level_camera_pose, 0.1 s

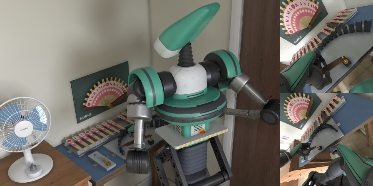R 176 907 1464, -79 23 -57, -40 53 75, 96, tips 15 -12 123, 21 106 124, 4 106 125, -13 107 122, -28 104 102. L -58 964 1454, 4 100 1, 52 -1 -85, 9, tips 18 -29 107, 18 -63 108, 7 -43 69, -10 -41 61, -21 -40 55. Base. Camera 1015, -2 42 91, 100 6 0
R544727616421523443460553575096t500500500i500500500m500500500r500500500l500500500 L486741613504600501552499415009t500500500i500500500m500500500r500500500l500500500 B500500500

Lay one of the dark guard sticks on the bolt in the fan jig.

R544727616422523443460553575096 L486745614505600502552499415005t500498499i501504498r500501500
